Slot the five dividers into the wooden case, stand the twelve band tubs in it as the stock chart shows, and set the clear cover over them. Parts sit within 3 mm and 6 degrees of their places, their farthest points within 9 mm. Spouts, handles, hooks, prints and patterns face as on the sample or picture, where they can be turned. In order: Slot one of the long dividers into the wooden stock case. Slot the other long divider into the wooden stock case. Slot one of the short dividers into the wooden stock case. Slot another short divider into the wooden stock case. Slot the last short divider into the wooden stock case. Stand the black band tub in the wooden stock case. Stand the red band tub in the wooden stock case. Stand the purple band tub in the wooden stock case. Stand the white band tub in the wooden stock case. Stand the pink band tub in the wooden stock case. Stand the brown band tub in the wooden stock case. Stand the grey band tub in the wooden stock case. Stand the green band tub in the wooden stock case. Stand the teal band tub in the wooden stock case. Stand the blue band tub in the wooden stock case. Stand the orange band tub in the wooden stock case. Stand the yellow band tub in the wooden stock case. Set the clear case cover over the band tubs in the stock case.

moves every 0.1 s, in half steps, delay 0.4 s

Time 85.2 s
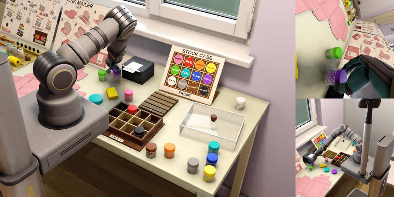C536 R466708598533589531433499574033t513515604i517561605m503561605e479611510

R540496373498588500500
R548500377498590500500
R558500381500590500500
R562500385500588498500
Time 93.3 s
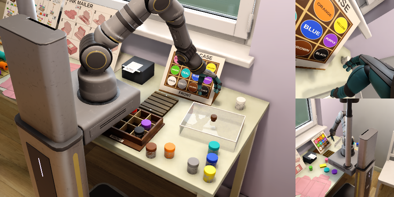C536 R566701546507598480594500534060t512503604i518575605m503576605e507590512

R582506509516482506500
R570502509514486504500e503544578
R570498511512486504500e509552562
R576508513510484504500
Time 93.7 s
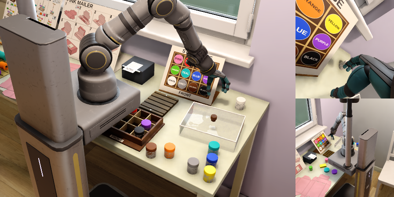C536 R577702547506599485591501542060t512503604i518575605m503576605e511595512

R578524509510484506500
R562534507508486504500
R540536503506490502500
R518524502
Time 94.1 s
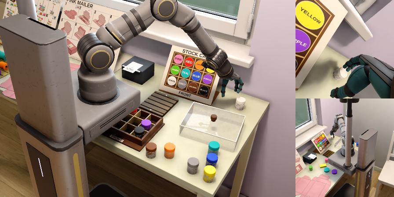C536 R591703549503600495586500551060t512503604i518575605m503576605e513603524

R506512500
hold
hold
hold
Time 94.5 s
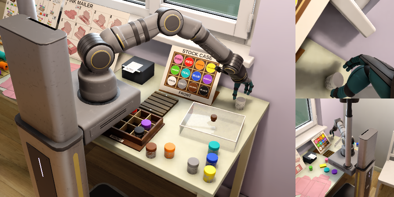C536 R603708551500600500581500559060t512503604i518575605m503576605e519618524

hold
hold
R500498500
hold
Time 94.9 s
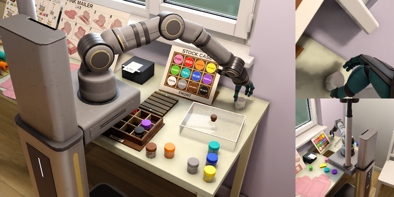C536 R604710551500600500580500559060t512503604i518575605m503576605e520620524

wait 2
R500514500t500506500i500495500m500495500
R500528500498500502500t500512500i500489500m500489500
R500528500t500513500i500488500m500488500
R500518500t500512500i500488500m500488500
Rt500510500i500489500m500488500
R498498500t500497500i501500500m500494500
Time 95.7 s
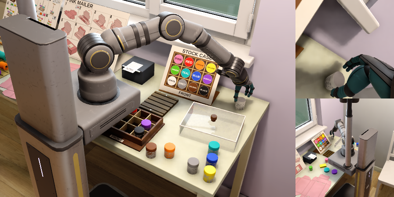C536 R604711551500600500580500559055t512506604i517572605m503573606e520620524

R496476500t501502499i500498499m501499499
R490448500500498500500t501509498i500495498m501499498
R470416502500488500500t501516497i499491498m500498498
R438402503500478500500
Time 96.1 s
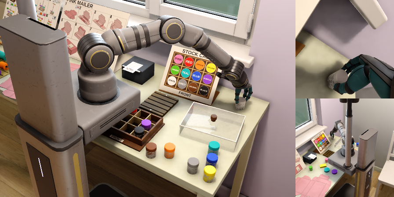C536 R604714551500600500580501559034t512515605i518561606m503561606e520623524

R400420505500464500500i499491498m500495499e454384479
R372448510500454500500
R356474516500446500500i500490498
R352484522500444502500
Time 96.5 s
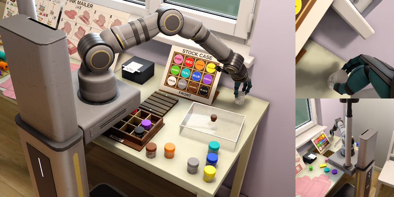C536 R600704551500600500578500563033t513515604i518561605m503561605e518616524

R358490526500446502500
R372494528500450502500
R400496525500460502500
R428498519500472502500
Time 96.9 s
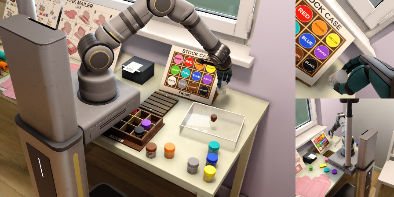C536 R578695553501600500557500582033t513515604i518561605m503561605e510596518

R460500511
hold
R498500500500498500500
R500500500
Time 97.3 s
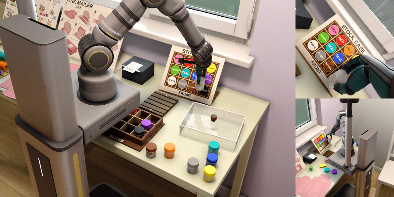C536 R556694558501600500532500595033t513515604i518561605m503561605e503588515

hold
B499500500
B493500500
B482500500
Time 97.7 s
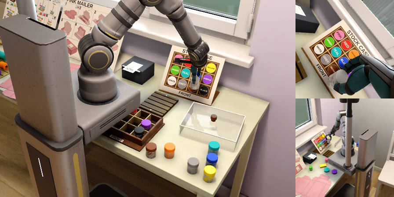C536 R553694558500600500528500596033t513515604i518561605m503561605e502586515

B469499500
B457499499
B447499499
B440499499
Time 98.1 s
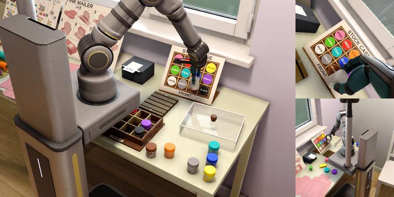C536 R552694557500600500528500596033t513515604i518561605m503561605e501586514

B437499499
B436499499
B439498499
B444498500
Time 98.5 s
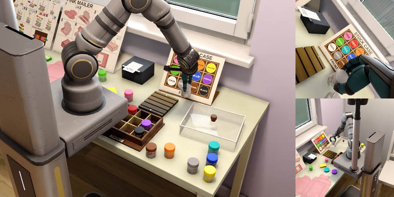C536 R540694542500600500528500596033t513515604i518561605m503561605e491586500

B452499500
B462500499
B474500499
B487500500
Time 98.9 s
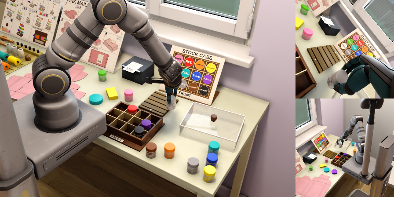C536 R524694520501600500528500596033t513515604i518561605m503561605e475586479

hold
Rt500514498
hold
hold
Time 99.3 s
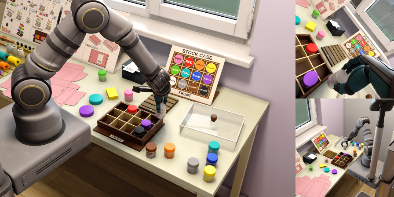C536 R515694508501600500528500596033t513515604i518561605m503561605e464586465

hold
hold
R480502504500492500500
R454504507500482500500
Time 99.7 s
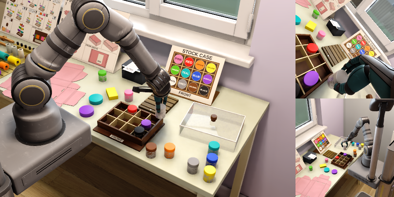C536 R515694508500600500528500596033t512515604i518560605m503561605e464586465

R420506513500470500500
R396506517500462500500
R378508520500454500500
R370510520500452500500
R368510520500450502500
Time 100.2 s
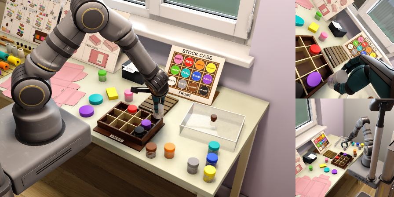C536 R512694509500600500524500597033t512515605i518560605m503561605e463586465

R372512520500452502500
R384520518500456502500
R402530515500462502500
R432536509500474502500
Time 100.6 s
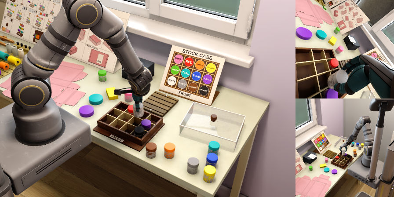C536 R491696512501600500498500600033t512515605i518560605m503561605e459582464

R462536507500484500500
R484524502
hold
R500502500
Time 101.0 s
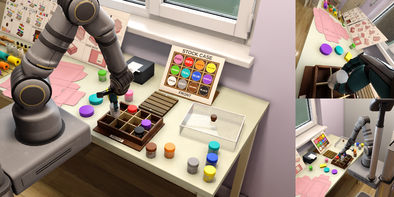C536 R469699515501600500470500595033t512515605i518560605m503561605e457582466

hold
hold
hold
hold
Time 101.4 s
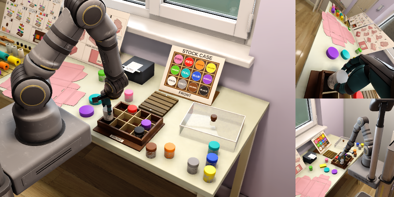C536 R464704516501600500463500593033t512515605i518560605m503561605e461585468

R502506500494500504500
R502514500490500508500
R502524500
R502530502t502514497i500491499m500496499
R500532500498500500500
R500528500
